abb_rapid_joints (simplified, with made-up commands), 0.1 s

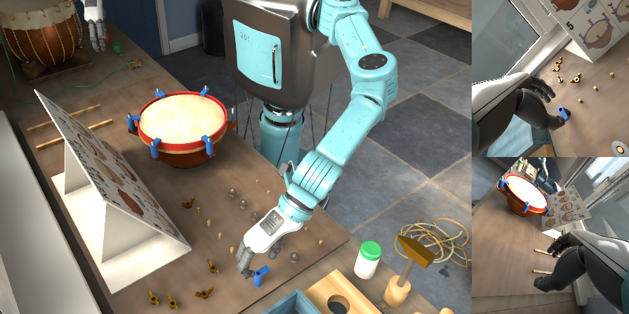R joints 69 71 -34 107 99 -80 -21, 499 -330 212, 0 0 -100, 62 79 0, 60, tips 15 9 124, 21 84 125, 4 84 125. L joints 104 54 -107 48 117 -42 -25, 676 493 83, 1 0 -100, -98 18 -1, 44, tips 16 -17 125, 24 -76 125, 6 -76 126. Torso joints 188. Base. Camera 1046 800 790, -52 -53 -67, -71 71 -1
T_ROB_R: MoveAbsJ [68.6,71.5,-34.0,107.2,99.3,-79.7,-20.5], v10, fine, tool0;
T_ROB_R: g_MoveTo 59.8;
T_ROB_R: Set_thumb [15.3,9.3,124.0];
T_ROB_R: Set_index [21.5,83.8,125.0];
T_ROB_R: Set_middle [4.2,84.4,125.3];
T_ROB_L: MoveAbsJ [104.0,53.7,-106.9,48.3,116.8,-42.4,-25.4], v10, fine, tool0;
T_ROB_L: g_MoveTo 43.8;
T_ROB_L: Set_thumb [15.6,-17.4,124.6];
T_ROB_L: Set_index [24.2,-76.2,125.1];
T_ROB_L: Set_middle [6.5,-76.0,125.6];
Set_torso [187.9];
Set_base [0.0,0.0,0.0];

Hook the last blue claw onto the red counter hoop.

T_ROB_R: g_MoveTo 59.9;
T_ROB_R: Set_thumb [15.4,9.0,124.0];
T_ROB_R: Set_index [21.3,83.0,125.4];
T_ROB_R: Set_middle [4.2,84.6,125.4];
T_ROB_L: MoveAbsJ [102.8,53.5,-106.3,47.7,117.2,-41.9,-26.2], v50, fine, tool0;
T_ROB_L: g_MoveTo 43.9;
T_ROB_L: Set_thumb [15.7,-17.1,124.6];
T_ROB_L: Set_index [24.1,-76.3,125.0];
T_ROB_L: Set_middle [6.4,-76.0,125.6];
Set_base [0.0,-0.1,0.0];
